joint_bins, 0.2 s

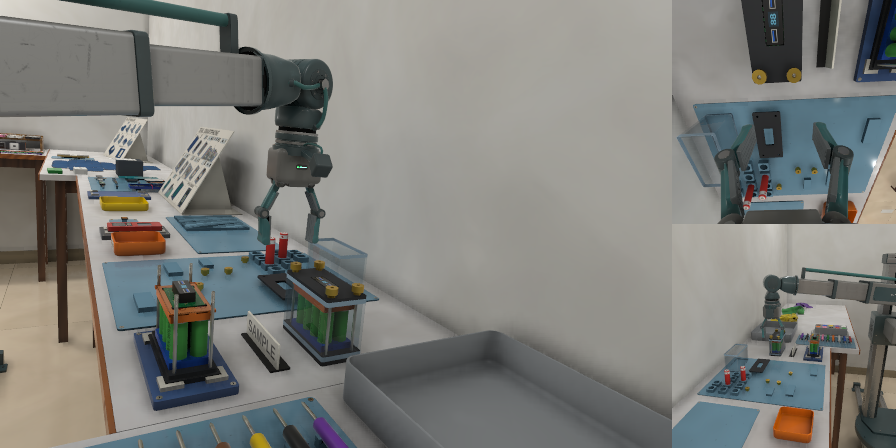R joints 68 96 138 138 0 -96 -67, 328 -676 924, 0 1 -100, 1 100 1, 68. Torso joints 586. Base. Camera -307 -379 1086, 84 -50 -19, -50 -86 9

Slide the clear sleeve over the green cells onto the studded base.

126 126 147 147 127 130 131 180 128 128 128 128
